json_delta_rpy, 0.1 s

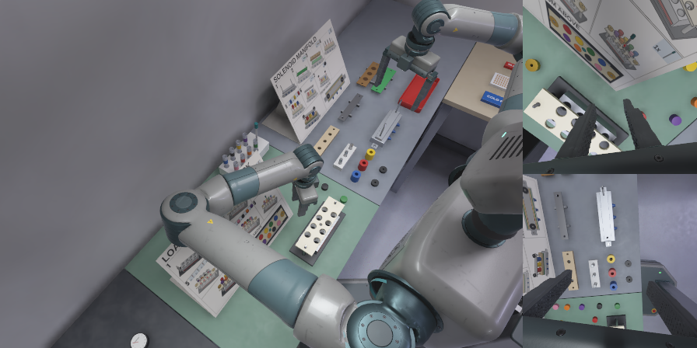R 405 -433 323, 0 0 -100, -100 8 0, 128. L 429 -28 103, 1 -1 -100, 86 -50 1, 46. Base. Camera 153 405 1095, 38 -37 -85, -71 -70 -1

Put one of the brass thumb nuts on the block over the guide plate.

{"left": {"position": {"x": -12.1, "y": 18.8, "z": 0.4}, "rotation": {"roll": 0.0, "pitch": 0.0, "yaw": 1.0}}}
